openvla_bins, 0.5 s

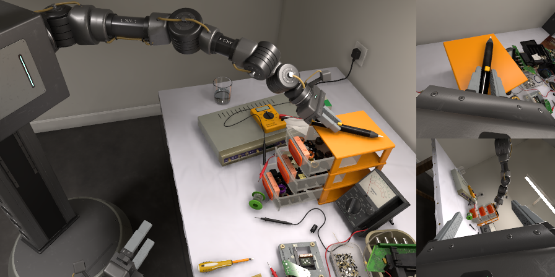R -143 230 796, 48 -69 54, 9 -58 -81, 110. L 368 -40 983, 78 60 18, -35 65 -67, 21. Camera 1649, -1 -72 -70

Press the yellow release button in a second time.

128 128 128 128 128 128 255 128 128 128 129 127 128 83
